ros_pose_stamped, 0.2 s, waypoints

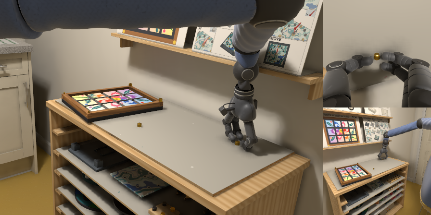R 805 -567 14, 18 0 -98, 60 80 10, 20, tips 0 -22 159, 15 21 160, -15 21 160. Base. Camera -245 -902 493, 80 50 -33, 55 -83 7
pose: {position: {x: 0.8053, y: -0.5672, z: 0.0139}, orientation: {x: 0.318, y: 0.944, z: 0.026, w: 0.084}}
gripper: {position: 0.0201}
thumb: {thumb_x: 0.0000, thumb_y: -0.0216, thumb_z: 0.1587}
index: {index_x: 0.0152, index_y: 0.0210, index_z: 0.1600}
middle: {middle_x: -0.0152, middle_y: 0.0210, middle_z: 0.1601}
base: {forward: 0.0000, left: 0.0000, turn_left: 0.000}

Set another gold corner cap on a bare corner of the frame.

pose: {position: {x: 0.8050, y: -0.5668, z: 0.0138}, orientation: {x: 0.323, y: 0.943, z: 0.030, w: 0.082}}
gripper: {position: 0.0076}
thumb: {thumb_x: 0.0000, thumb_y: -0.0153, thumb_z: 0.1587}
index: {index_x: 0.0152, index_y: 0.0130, index_z: 0.1601}
middle: {middle_x: -0.0152, middle_y: 0.0131, middle_z: 0.1602}
base: {forward: 0.0001, left: 0.0000, turn_left: 0.000}
